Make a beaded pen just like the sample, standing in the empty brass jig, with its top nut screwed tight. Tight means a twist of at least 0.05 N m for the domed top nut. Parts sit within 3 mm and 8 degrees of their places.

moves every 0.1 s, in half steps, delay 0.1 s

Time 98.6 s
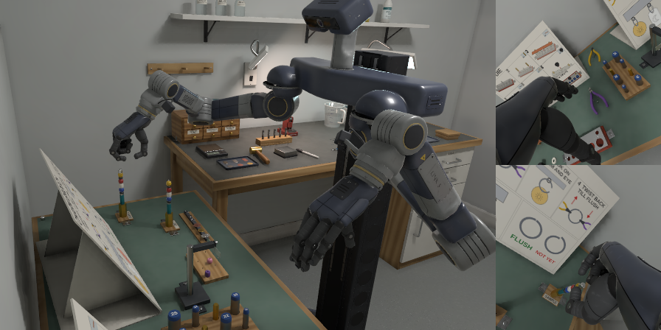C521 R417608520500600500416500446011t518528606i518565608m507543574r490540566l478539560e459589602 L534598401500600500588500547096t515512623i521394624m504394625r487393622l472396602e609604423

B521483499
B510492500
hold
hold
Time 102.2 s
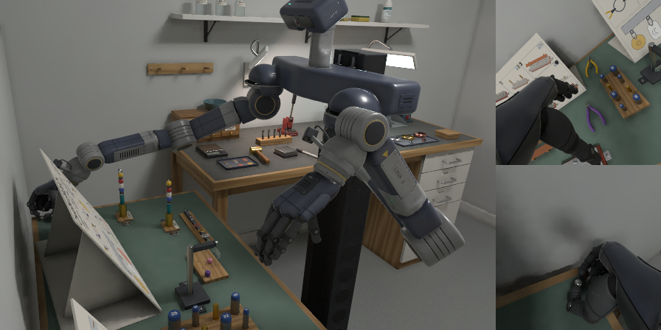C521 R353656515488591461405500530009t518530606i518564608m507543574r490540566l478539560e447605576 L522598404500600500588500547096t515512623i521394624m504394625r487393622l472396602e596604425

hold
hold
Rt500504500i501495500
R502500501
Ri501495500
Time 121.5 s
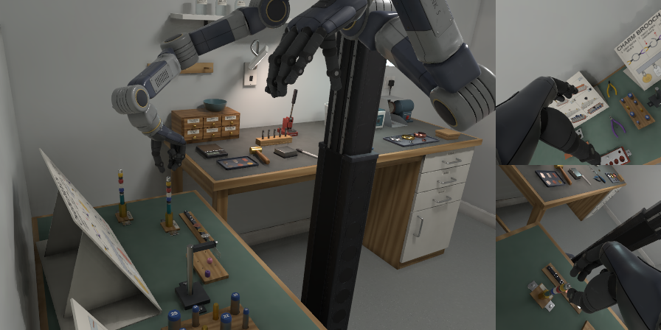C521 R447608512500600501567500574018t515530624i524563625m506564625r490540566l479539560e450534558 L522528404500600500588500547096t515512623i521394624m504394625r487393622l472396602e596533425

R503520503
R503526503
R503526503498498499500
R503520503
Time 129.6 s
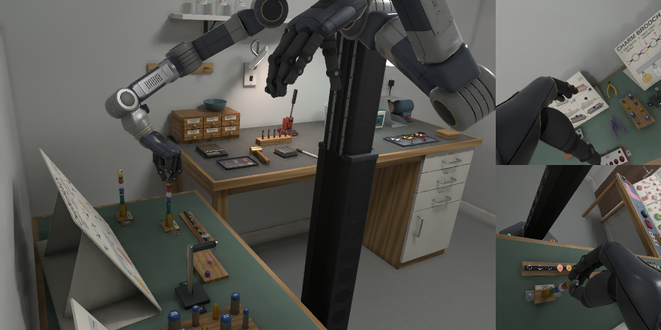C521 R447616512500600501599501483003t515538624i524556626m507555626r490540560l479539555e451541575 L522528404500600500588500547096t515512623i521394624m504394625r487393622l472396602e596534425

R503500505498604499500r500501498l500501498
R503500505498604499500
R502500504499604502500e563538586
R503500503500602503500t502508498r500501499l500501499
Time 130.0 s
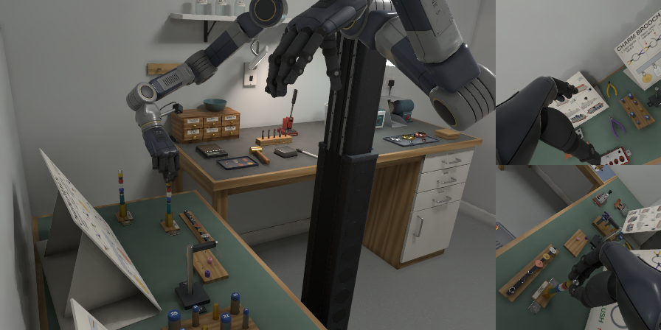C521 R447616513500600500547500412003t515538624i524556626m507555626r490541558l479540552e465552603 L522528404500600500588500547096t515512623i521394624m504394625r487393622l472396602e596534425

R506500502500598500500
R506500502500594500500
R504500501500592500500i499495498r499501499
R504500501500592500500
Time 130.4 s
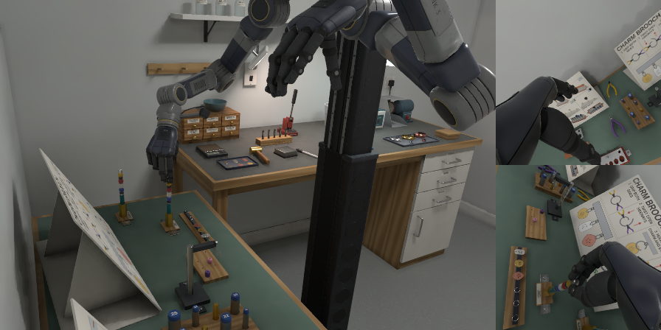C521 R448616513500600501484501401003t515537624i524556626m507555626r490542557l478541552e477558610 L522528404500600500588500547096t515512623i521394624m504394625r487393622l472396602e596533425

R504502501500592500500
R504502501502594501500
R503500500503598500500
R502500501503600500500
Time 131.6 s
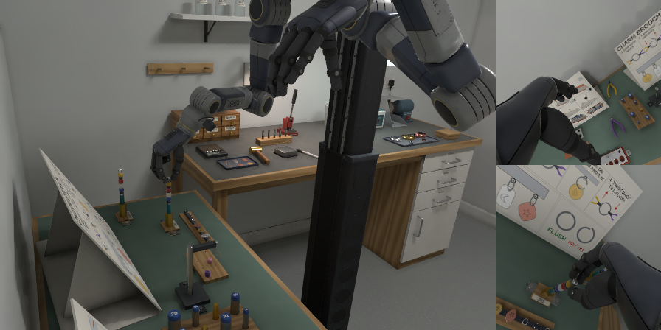C521 R448616513500600501416500445011t515533625i524560626m507559626r490543557l478541552e510576593 L522528404500600500588500547096t515512623i521394624m504394625r487393622l472396602e596533425

R503500503500404500500t500498500i499502500m500503500r500499503l501498505
R503498500498406499500r501497504l500499503
R500498503498406499500r500498504l500500503
R497498503498406499500r500498504l500500503e386428507
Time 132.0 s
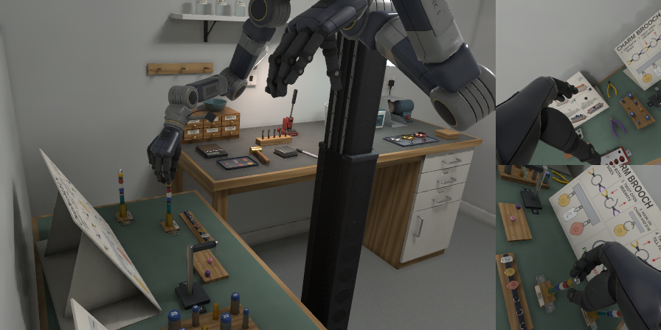C521 R448616513500600501474501403018t515530625i524563626m507563626r490540562l478540556e487565609 L522528403500600500588500547096t515512623i521394624m504394625r487393622l472396602e596533425

R497498503498406499500r500500502l500500502
R499498502498402499500r500500502
R500496500498396499500l501500501
R501496498498394499500
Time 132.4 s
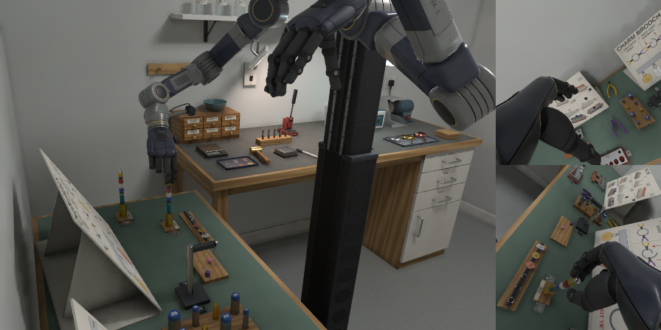C521 R447616513499600501546502411018t515530625i523563626m507563626r490540565l478540558e465552605 L521528404500600500588500547096t515512623i521394624m504394625r487393622l472396602e596533425

R501496498498396499500e442460402
R501498498500396497500l500499501
R500498500500394500500
R503498500500394500500e477464388
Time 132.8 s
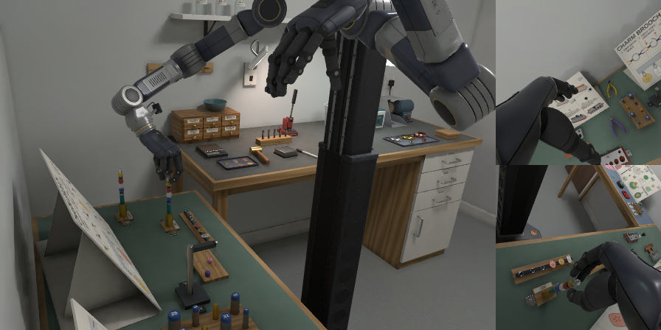C521 R448616512500600500596500472018t515530625i523563626m507563626r490540566l479539559e453544585 L522528403500600500588500547096t515512623i521394624m504394625r487393622l472396602e596533425

R502498501500396500500
R502498501500396500500t500504500i500497500m500497500
R502498501500396500500t500506500i500494500m500494500e506472416
R502500501500398500500t500506500
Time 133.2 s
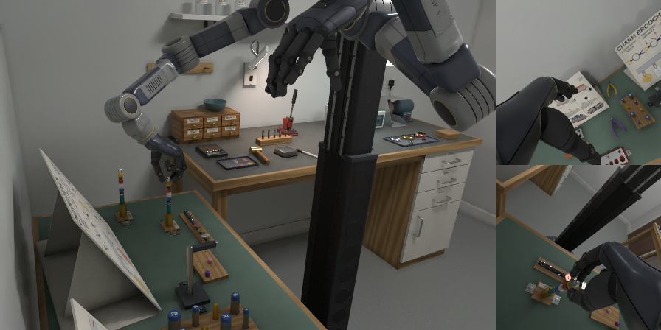C521 R448616512501600500586500551015t515532625i524562626m507561626r490540566l478539560e450537563 L522528403500600500588500547096t515512623i521394624m504394625r487393622l472396602e596533425

R500500503500432500500t500506500i500494500m500494500
R502498504500474500500i500494500
Rt500500499i500494499m500499499
R499500504t500506498i500498499m499497498
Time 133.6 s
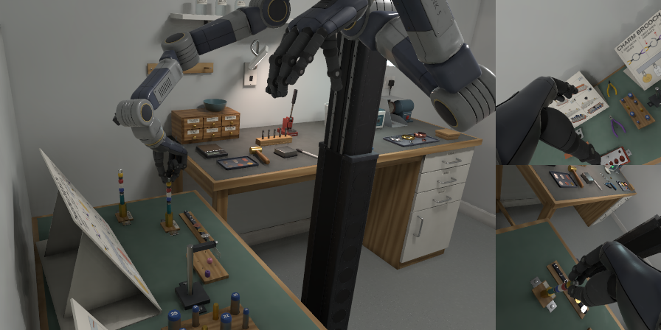C521 R448615512501600500558500581005t515536625i524555626m507557626r490540566l478539560e451534554 L522528403500600500588500547096t515512623i521394624m504394625r487393622l472396602e596533425

Rt501511496i499498498m499495497r500501498l501500498
Rt501510497i499500499m500496498r500500497
Rt501508498i499498499m500496499l501500497
Rt500506499i499497499r500500497
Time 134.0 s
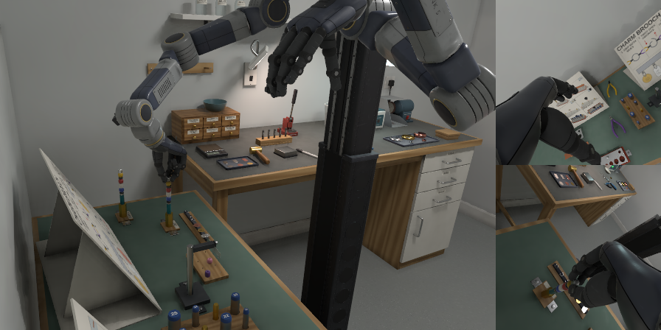C521 R447616512501600500559500581004t515537624i524556625m506557625r490540564l479539558e451534554 L522528403500600500589500547096t515512623i521394624m504394625r487393622l472396602e596533425

Ri499496499l500500497
hold
Rt500507498r500501498l500501498
R502500504499524502500
R502500504499568502500e494512529
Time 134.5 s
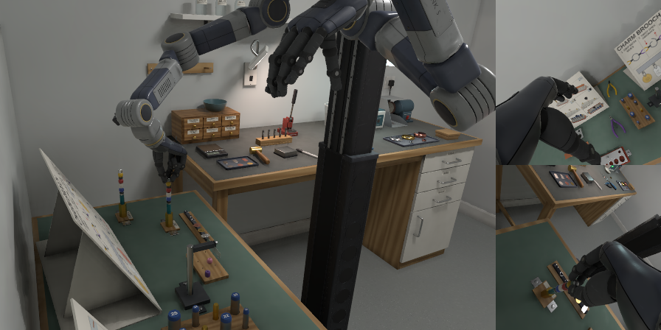C521 R448616512500600500561500579004t515537625i524555626m506556626r490540560l479540555e451534555 L522528403500600500588500547096t515512623i521394624m504394625r487393622l472396602e596533425

R499500504500596500500
R499500504500604500500e494522569
R500500506500604500500t501508498m500495498r500501499l500501499
R500498506500604500500t501509497r500501498
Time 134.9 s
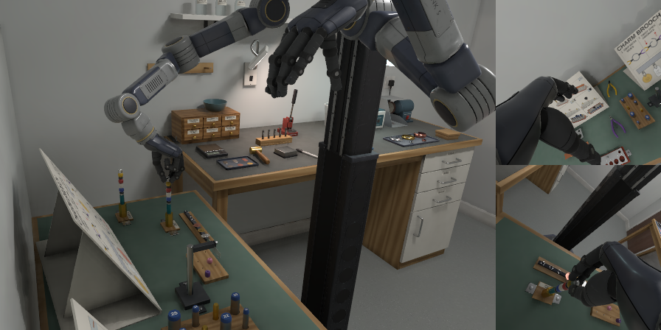C521 R447616512500600500596500529004t515537625i524555626m506556626r490541560l479540554e450537565 L522528403500600500588500547096t515512623i521394624m504394625r487393622l472396602e596533425

R503500505498604499500i499496499l500501498e519534606
R503500505497604500500m499495497r500501498
R503500505500604500500e545536604
R502500504500606500500i499496498
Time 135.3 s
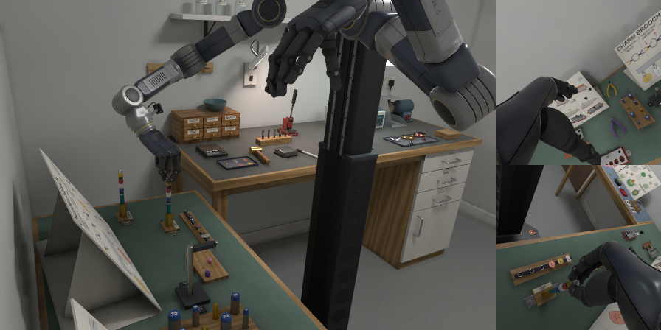C521 R447616513500600500587500451003t515538625i524555626m507556626r490542558l478541552e454545589 L522528404500600500588500547096t515512623i521394624m504394625r487393622l472396602e596533425

R503500503500602500500e560532583
R503500503500598500500
R503500503500594500500
R504500501500590500500
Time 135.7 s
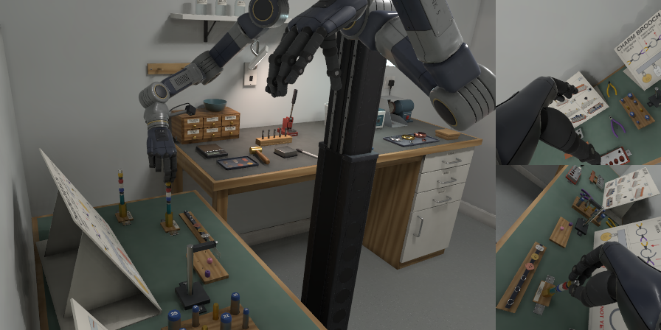C521 R448616513500600501527501404003t515538625i523555625m506556625r490542557l478541552e467552607 L522528404500600500588500547096t515512623i521394624m504394625r487393622l472396602e596533425

R504500501500588500500
R504500501500588500500e609572480
R503500503502588501500
R503502503502592501500
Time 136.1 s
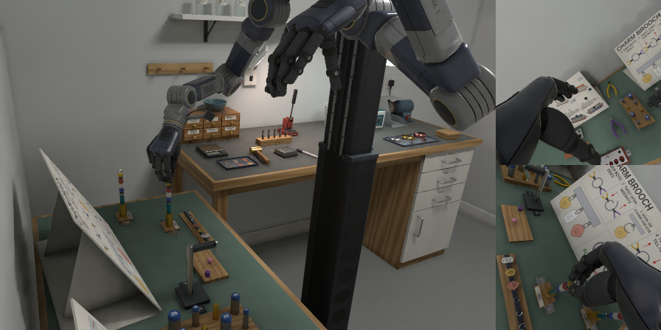C521 R448616513501600500460500408003t515538624i523555625m506556625r490542557l478541552e487564609 L521528404500600500588500547096t515512623i521394624m504394625r487393622l472396602e596533425

R502502501502596501500
R502500501503598500500
R500500503503598500500
R502502504503586500500t501506498i500497499m500497499
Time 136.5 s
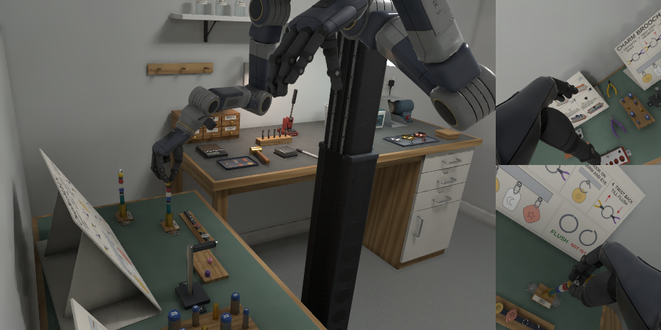C521 R448615512500600499406499467003t515538625i523555625m506556625r490542557l478541552e516577585 L522528403500600500588500547096t515512623i521394624m504394625r487393622l472396602e596533425

R506504505504550498500t500501500i500499500m500499500
R508504507504506498500t500499500i500501500m500501500
R505504507503458500500t500498500i500503500m500502500
R502502507500424500500t500497500i500504500m500504500e414496613
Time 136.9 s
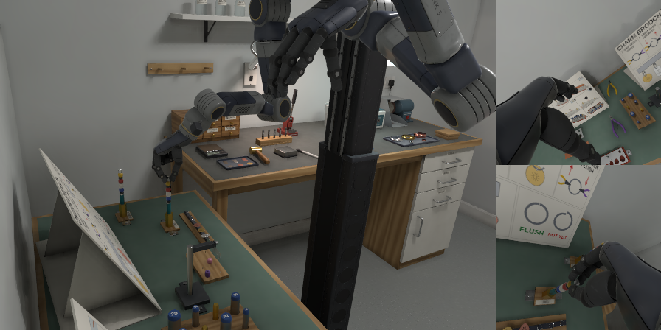C521 R448616512500600500400500490006t514536625i524556625m506557626r490542557l478541552e519577581 L522528403500600500588500547096t515512623i521394624m504394625r487393622l472396602e596533425

R501502508501408498500t500494500i500506500m500506500r500500501l500500501
R503504508501398498500m500504500r500499504l500500503
R503502503498400499500t501497500
R502500501498406499500l501498505
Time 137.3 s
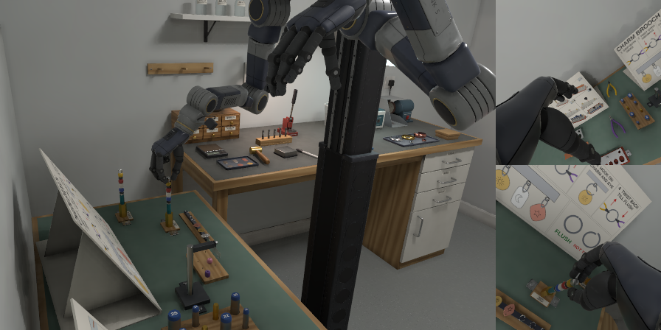C521 R448616513500600501424500435016t514531625i524561625m506562626r490542559l478541553e503573600 L521528404500600500589500546096t515512623i521394624m504394625r487393622l472396602e596533425

R502498501498410499500r500500502l500499503
R500498503498414499500r500500502
R497500503498416499500l500500502e399428501
R496498505501414498500r500500502
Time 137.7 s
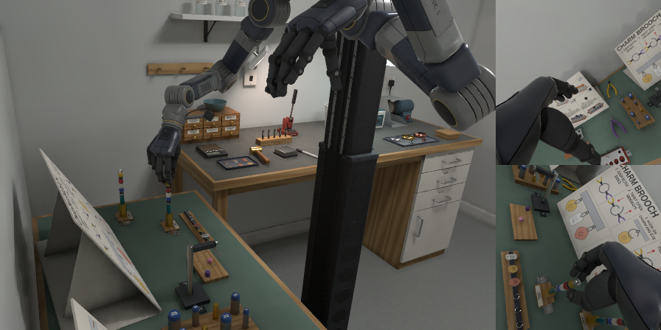C521 R448616513499600501483501401017t515530625i524563625m506563626r490541562l478540557e476557612 L522528403500600500588500547096t515512623i521394624m504394625r487393622l472396602e596533425

R499496502500410500500
R500498500498404499500r500500502
R501498498498398496500l501499501
R501496498498396499500r500499501
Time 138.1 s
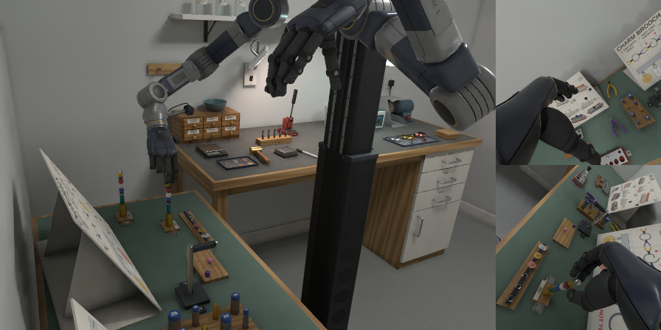C521 R448616513499600501550501414017t515530625i524563625m506563626r490541564l478540559e461548603 L522528404500600500588500547096t515512623i521394624m504394625r487393622l472396602e596533425

R500498500498394499500r500499501e454464394
R500500500500394500500
R500498500500396500500
R502498501500396500500e490466392
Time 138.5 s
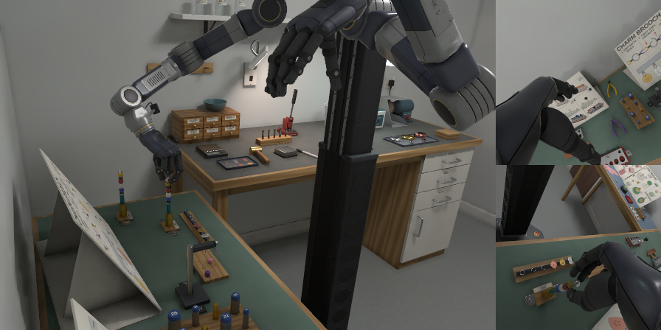C521 R447616512500600500597500477017t515530625i524563625m506563626r490540566l479539560e451541580 L521528403500600500588500547096t515512623i521394624m504394625r487393622l472396602e596533425

R502498501500396500500t500502500i500499500m500498500
R502500501499394502500t500506500i500495500m500494500
R503500503499396502500t500506500e507478430
R500500503502424501500t500506500i500495500m500494500
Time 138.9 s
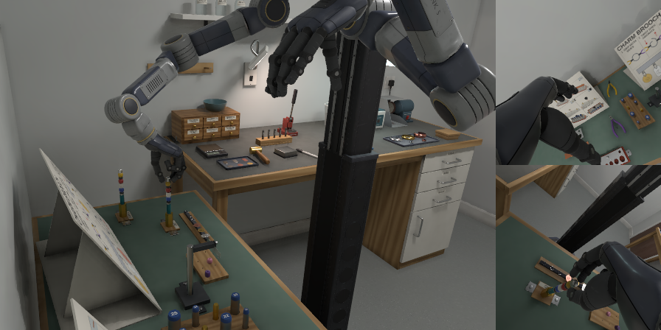C521 R448616512501600499584500555014t515532625i524561626m506561626r491540566l479539560e450535559 L522528403500600500588500547096t515512623i521394624m504394625r487393622l472396602e596533425

R500498503502466501500t500506500i500494500m500494500
Rt500501500i500494500m500496500
Rt500504498i499498499m500498498
Rt500509496i499498498m500497497r500500499l500500498
